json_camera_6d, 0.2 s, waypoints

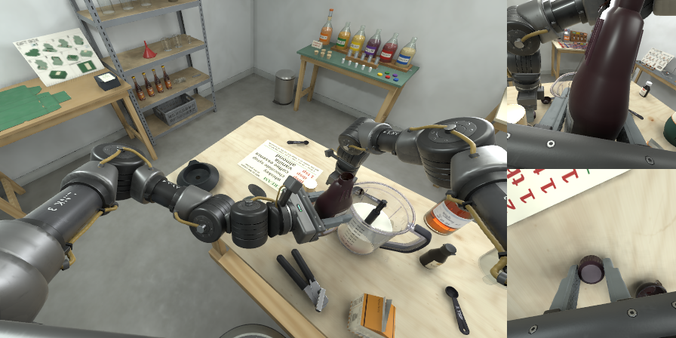R 306 87 826, 0 66 75, 77 -48 43, 32. L 189 84 492, 94 -10 31, 28 73 -62, 52. Base. Head 5 49. Camera 693, 0 -66 -75
{"right": {"position": [0.306, 0.087, 0.826], "rotation": [-0.642, -0.574, 0.508, 0.766, -0.480, 0.427], "gripper": 0.032}, "left": {"position": [0.189, 0.084, 0.492], "rotation": [0.165, -0.678, -0.716, 0.283, 0.728, -0.624], "gripper": 0.052}, "base": [0.000, 0.000, 0.000], "head": [0.086, 0.849]}

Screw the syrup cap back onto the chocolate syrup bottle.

{"right": {"position": [0.305, 0.080, 0.819], "rotation": [-0.642, -0.574, 0.508, 0.767, -0.479, 0.427], "gripper": 0.025}, "left": {"position": [0.189, 0.084, 0.491], "rotation": [0.165, -0.678, -0.716, 0.283, 0.728, -0.624], "gripper": 0.048}, "base": [0.000, 0.000, 0.000], "head": [0.086, 0.849]}
